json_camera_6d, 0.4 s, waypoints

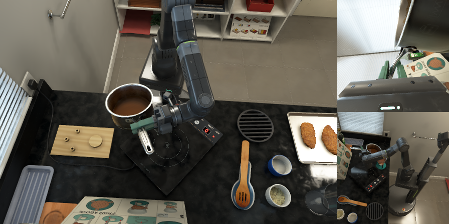R -108 54 719, -94 30 -18, -2 47 88, 20. Base. Camera 1010, 3 -46 -89
{"arm": {"position": [-0.108, 0.054, 0.719], "rotation": [-0.348, -0.831, 0.435, -0.021, 0.471, 0.882], "gripper": 0.020}, "base": [0.000, 0.000, 0.000]}

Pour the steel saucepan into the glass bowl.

{"arm": {"position": [-0.169, 0.029, 0.698], "rotation": [-0.049, -0.665, 0.745, -0.026, 0.746, 0.665], "gripper": 0.000}, "base": [0.000, 0.000, 0.000]}
